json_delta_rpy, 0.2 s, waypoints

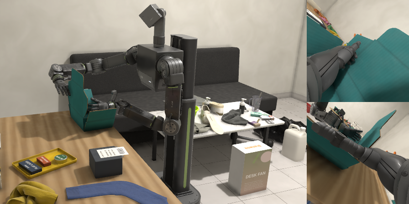R 552 -159 874, -2 37 -93, -6 93 37, 81, tips 103 2 27, 21 115 88, 3 128 86, -15 121 82, -32 104 71. L 496 85 911, 91 -41 10, -40 -91 -10, 0, tips 54 -81 67, 20 -68 89, 4 -71 93, -11 -66 89, -27 -58 77. Base. Camera 923 1803 1499, -41 -86 -31, -91 42 3

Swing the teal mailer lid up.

{"right": {"position": {"x": 0.8, "y": 0.1, "z": -0.7}, "thumb": {"thumb_x": -0.5, "thumb_y": -1.7, "thumb_z": -1.4}, "index": {"index_x": 3.6, "index_y": 7.7, "index_z": -11.4}, "middle": {"middle_x": 0.0, "middle_y": -0.1, "middle_z": 0.1}, "little": {"little_x": -0.2, "little_y": 0.8, "little_z": -0.9}}, "left": {"position": {"x": 8.6, "y": 1.5, "z": -13.9}, "rotation": {"roll": 1.8, "pitch": 1.1, "yaw": 1.0}, "thumb": {"thumb_x": -0.1, "thumb_y": -0.4, "thumb_z": -0.8}, "index": {"index_x": 0.0, "index_y": 0.1, "index_z": 0.0}, "middle": {"middle_x": 0.0, "middle_y": 0.3, "middle_z": -0.2}, "ring": {"ring_x": 0.0, "ring_y": 0.1, "ring_z": 0.0}, "little": {"little_x": -0.1, "little_y": 0.1, "little_z": 0.0}}, "base": {"forward": 0.3, "left": -0.5, "turn_left": 0.0}}
